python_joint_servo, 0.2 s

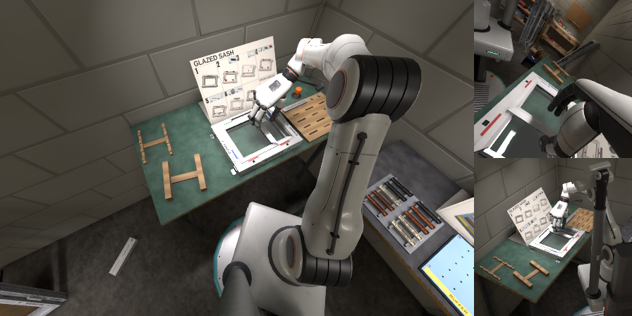R joints -13 34 83 -2 109 -169, 534 225 106, -5 6 -100, -74 67 8, 58, tips 21 26 177, 34 106 178, 9 105 178, -14 57 94, -31 55 84. Torso joints 470. Base. Camera 4 178 698, 46 15 -87, 32 -95 0
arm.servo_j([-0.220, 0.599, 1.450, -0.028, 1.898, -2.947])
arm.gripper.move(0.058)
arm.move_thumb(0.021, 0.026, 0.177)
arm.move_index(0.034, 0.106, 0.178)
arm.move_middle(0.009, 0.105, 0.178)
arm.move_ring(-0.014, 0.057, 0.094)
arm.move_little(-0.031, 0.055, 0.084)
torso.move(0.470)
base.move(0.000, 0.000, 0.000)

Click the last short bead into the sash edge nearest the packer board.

arm.servo_j([-0.221, 0.604, 1.453, -0.023, 1.888, -2.946])
arm.gripper.move(0.040)
arm.move_thumb(0.021, 0.035, 0.177)
arm.move_index(0.034, 0.093, 0.178)
arm.move_middle(0.009, 0.093, 0.178)
arm.move_little(-0.030, 0.056, 0.084)
